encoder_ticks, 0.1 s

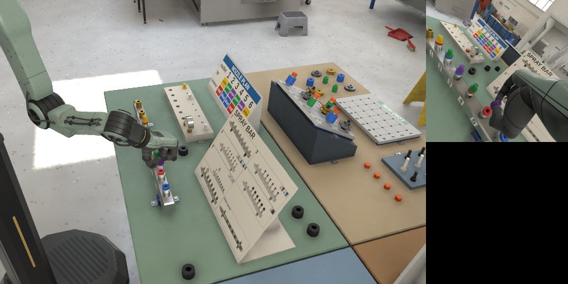R joints 82 9 101 40 -96 -65, 277 -430 145, 7 -1 -100, 99 -13 7, 2, tips 22 40 128, 25 67 130, 8 55 76, -13 51 68. Torso joints 823. Base. Camera -339 -1176 977, 60 52 -61, 67 -74 3
2986,2152,3200,2498,955,1304,2,22,40,128,25,67,130,8,55,76,-13,51,68,823,0,0,2048

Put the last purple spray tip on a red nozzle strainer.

2985,2151,3198,2493,958,1301,0,23,47,126,26,60,126,8,54,76,-13,50,68,823,0,0,2048
